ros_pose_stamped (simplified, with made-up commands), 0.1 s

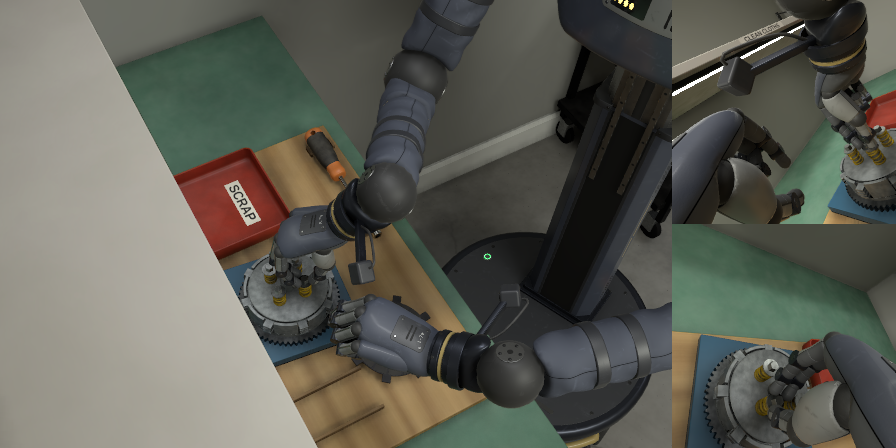R 557 -209 115, 0 0 -100, 52 -85 0, 9, tips 14 36 124, 23 58 124, 6 61 125, -9 41 58, -22 41 52. L 612 -90 181, 15 -60 -79, -19 76 -62, 13, tips 15 -27 124, 15 -66 125, 7 -43 74, -10 -40 66, -21 -39 60. Base. Camera 999 203 1117, -44 -36 -82, -63 78 0
right_pose: {position: {x: 0.5566, y: -0.2092, z: 0.1152}, orientation: {x: -0.962, y: -0.272, z: 0.001, w: 0.001}}
right_gripper: {position: 0.0086}
right_thumb: {thumb_x: 0.0140, thumb_y: 0.0359, thumb_z: 0.1237}
right_index: {index_x: 0.0233, index_y: 0.0581, index_z: 0.1243}
right_middle: {middle_x: 0.0065, middle_y: 0.0608, middle_z: 0.1254}
right_ring: {ring_x: -0.0091, ring_y: 0.0406, ring_z: 0.0578}
right_little: {little_x: -0.0218, little_y: 0.0410, little_z: 0.0523}
left_pose: {position: {x: 0.6124, y: -0.0902, z: 0.1808}, orientation: {x: -0.114, y: 0.938, z: -0.324, w: 0.038}}
left_gripper: {position: 0.0126}
left_thumb: {thumb_x: 0.0147, thumb_y: -0.0272, thumb_z: 0.1240}
left_index: {index_x: 0.0152, index_y: -0.0662, index_z: 0.1250}
left_middle: {middle_x: 0.0066, middle_y: -0.0434, middle_z: 0.0740}
left_ring: {ring_x: -0.0096, ring_y: -0.0405, ring_z: 0.0661}
left_little: {little_x: -0.0214, little_y: -0.0389, little_z: 0.0597}
base: {forward: 0.0000, left: 0.0000, turn_left: 0.000}

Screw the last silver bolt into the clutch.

right_pose: {position: {x: 0.5567, y: -0.2105, z: 0.1161}, orientation: {x: -0.889, y: -0.458, z: 0.001, w: 0.001}}
right_gripper: {position: 0.0133}
right_thumb: {thumb_x: 0.0141, thumb_y: 0.0331, thumb_z: 0.1238}
right_index: {index_x: 0.0233, index_y: 0.0605, index_z: 0.1244}
right_middle: {middle_x: 0.0066, middle_y: 0.0621, middle_z: 0.1255}
right_ring: {ring_x: -0.0094, ring_y: 0.0409, ring_z: 0.0572}
right_little: {little_x: -0.0216, little_y: 0.0409, little_z: 0.0525}
left_pose: {position: {x: 0.6116, y: -0.0909, z: 0.1809}, orientation: {x: -0.114, y: 0.938, z: -0.324, w: 0.038}}
left_thumb: {thumb_x: 0.0149, thumb_y: -0.0272, thumb_z: 0.1240}
left_index: {index_x: 0.0151, index_y: -0.0664, index_z: 0.1250}
left_middle: {middle_x: 0.0065, middle_y: -0.0433, middle_z: 0.0736}
left_ring: {ring_x: -0.0096, ring_y: -0.0403, ring_z: 0.0658}
left_little: {little_x: -0.0212, little_y: -0.0390, little_z: 0.0598}
base: {forward: 0.0001, left: 0.0000, turn_left: 0.000}
